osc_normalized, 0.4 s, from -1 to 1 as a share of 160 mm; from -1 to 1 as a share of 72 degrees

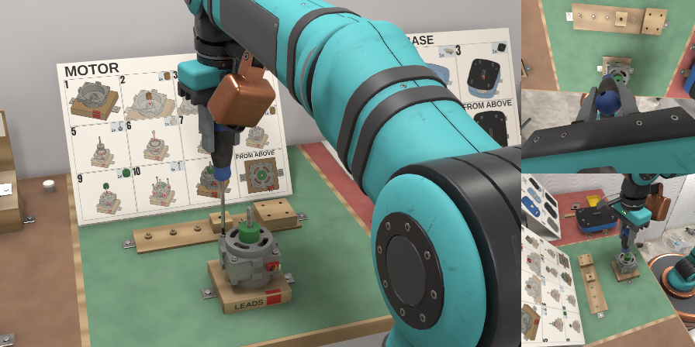R 562 -72 254, 0 0 -100, 10 -99 0, 33. Camera -180 280 655, 76 -43 -49, -48 -88 2

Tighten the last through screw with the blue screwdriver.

[-0.001, 0.018, 0.017, 0.003, 0.002, 0.474, 0.99]
